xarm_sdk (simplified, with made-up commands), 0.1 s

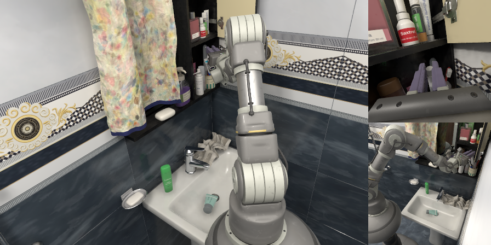R 528 -500 1361, 85 -51 11, -51 -86 -1, 15. Camera -188 476 1744, 58 -62 -53, -76 -65 -8
arm.set_servo_cartesian([528.1, -499.5, 1360.9, -7.6, -83.5, 156.9])
arm.set_gripper_position(139)

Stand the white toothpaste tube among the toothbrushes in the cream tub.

arm.set_servo_cartesian([537.6, -505.0, 1334.9, -7.6, -86.0, 160.5])
arm.set_gripper_position(95)
